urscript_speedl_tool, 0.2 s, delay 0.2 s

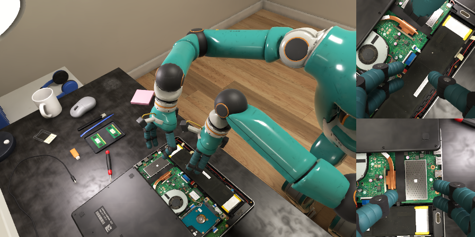R -131 650 513, -26 94 -22, -64 0 77, 44, tips 0 -31 146, 12 30 147, -12 30 147. L -25 649 459, -39 92 4, 29 9 95, 29, tips 0 24 146, 12 -22 147, -12 -22 147. Camera 736, -8 71 69, 99 11 0

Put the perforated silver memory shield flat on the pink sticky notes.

speedl(in_tool([0.000, 0.000, 0.000, 0.00, 0.00, 0.00]), a=5) # right
rq_move(167) # right
set_thumb([0.000, 0.000, 0.000]) # right
set_index([0.000, 0.000, 0.000]) # right
set_middle([0.000, 0.000, 0.000]) # right
speedl(in_tool([0.000, 0.000, 0.000, 0.00, 0.00, 0.00]), a=5) # left
rq_move(194) # left
set_thumb([0.000, 0.000, 0.000]) # left
set_index([0.000, 0.000, 0.000]) # left
set_middle([0.000, 0.000, 0.000]) # left
